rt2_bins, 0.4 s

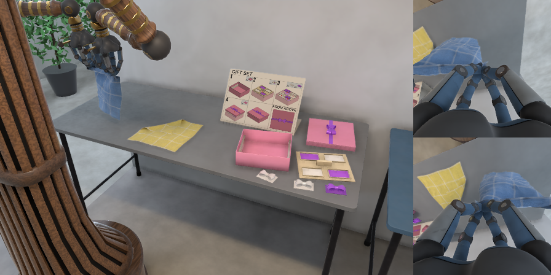R 496 35 313, 12 -3 -99, 87 48 9, 2, tips 0 -12 177, 11 -1 175, 2 9 178, -7 -1 178. L 538 231 312, 12 -3 -99, -50 86 -8, 0, tips 0 8 178, 11 -2 179, 1 -11 177, -9 -1 178. Base. Camera -678 -1068 858, 76 39 -52, 45 -89 -3

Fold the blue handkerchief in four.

0 170 104 129 129 132 77 255 128 128 128 128 128 128 128 128 128 128 128 128 196 96 128 128 129 85 255 128 128 128 128 128 128 128 128 128 128 128 128 128 128 128
